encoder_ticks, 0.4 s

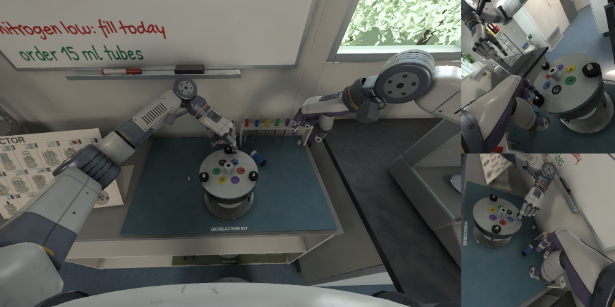R joints 101 69 -92 120 97 -58 1, 478 -205 1094, 1 0 -100, 63 78 1, 22, tips 15 21 124, 15 73 126, 6 44 74, -10 40 66, -21 39 60. L joints 63 21 -58 71 110 -88 -75, 532 18 979, -12 -23 -97, 47 84 -26, 38, tips 15 -10 125, 15 -83 125, 7 -43 74, -10 -40 66, -22 -39 59. Torso joints 729. Base. Head 0 50. Camera 128 0 1435, 64 0 -77, 0 -100 0
3202,2830,1001,3416,3153,1389,2060,22,15,21,124,15,73,126,6,44,74,-10,40,66,-21,39,60,2767,2288,1391,2856,3294,1043,1189,38,15,-10,125,15,-83,125,7,-43,74,-10,-40,66,-22,-39,59,729,0,0,2048,2048,2618

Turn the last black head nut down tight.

3202,2829,1001,3415,3154,1389,2060,22,15,22,124,15,72,126,6,44,74,-10,40,66,-21,39,59,2790,2304,1357,2940,3214,1098,1327,32,15,-16,124,15,-76,125,7,-44,73,-10,-40,66,-21,-39,59,729,0,0,2048,2047,2617
